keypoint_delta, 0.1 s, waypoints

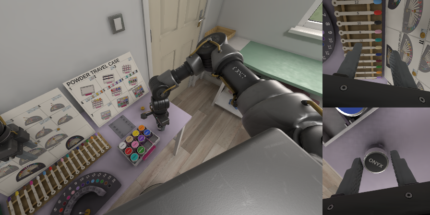R -5 637 371, 0 100 0, -50 0 87, 46. L -506 493 169, 0 100 0, -54 0 84, 46. Base. Camera 674, 0 78 62, 100 0 0

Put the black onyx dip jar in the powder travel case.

R501501499491501517509501486 L501500500 B500500501
